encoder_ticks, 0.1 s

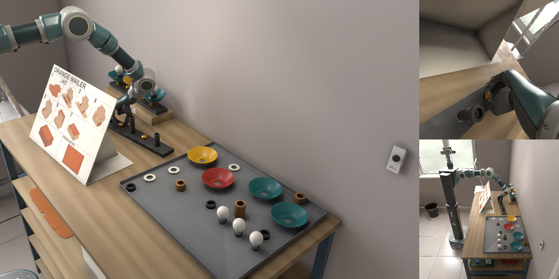R joints -11 102 -81 61 24 74 23, 122 -637 36, 0 1 -100, 58 81 1, 10, tips 10 36 123, 24 59 124, 4 62 125, -10 42 56, -22 41 51. Torso joints 789. Base. Camera -1231 -330 787, 76 -40 -52, -45 -89 3
1921,3211,1129,2741,2327,2895,2312,10,10,36,123,24,59,124,4,62,125,-10,42,56,-22,41,51,789,0,0,2048

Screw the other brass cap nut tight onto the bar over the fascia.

1921,3216,1127,2748,2328,2890,2310,0,16,50,118,23,54,122,5,52,121,-10,43,56,-21,41,52,789,0,0,2048
